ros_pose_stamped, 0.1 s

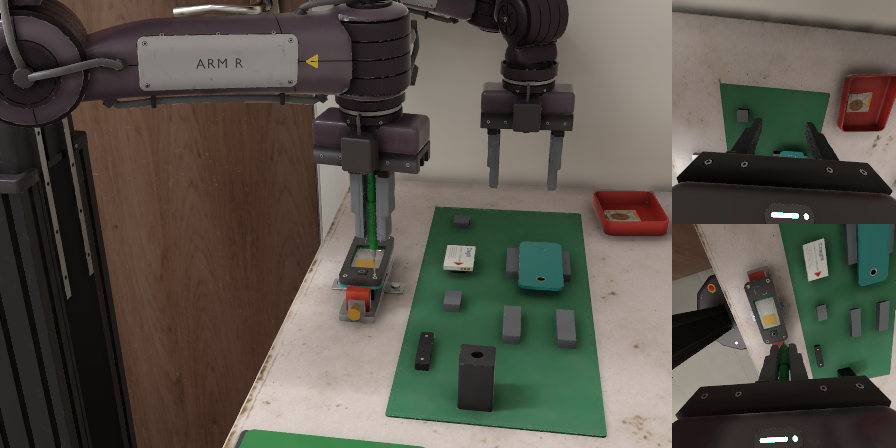R 317 -25 102, 0 0 -100, 99 -17 0, 13. L 470 216 65, 0 0 -100, 100 1 0, 62. Base. Camera 465 -847 496, -20 88 -42, 98 21 -4
right_pose: {position: {x: 0.3169, y: -0.0254, z: 0.1018}, orientation: {x: -0.764, y: -0.645, z: -0.002, w: 0.000}}
right_gripper: {position: 0.0129}
left_pose: {position: {x: 0.4700, y: 0.2156, z: 0.0653}, orientation: {x: 0.704, y: 0.710, z: -0.002, w: 0.001}}
left_gripper: {position: 0.0618}
base: {forward: 0.0000, left: 0.0000, turn_left: 0.000}

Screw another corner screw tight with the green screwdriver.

right_pose: {position: {x: 0.3173, y: -0.0259, z: 0.1001}, orientation: {x: -0.764, y: -0.646, z: -0.002, w: -0.001}}
right_gripper: {position: 0.0003}
left_pose: {position: {x: 0.4700, y: 0.2155, z: 0.0654}, orientation: {x: 0.704, y: 0.710, z: -0.001, w: 0.001}}
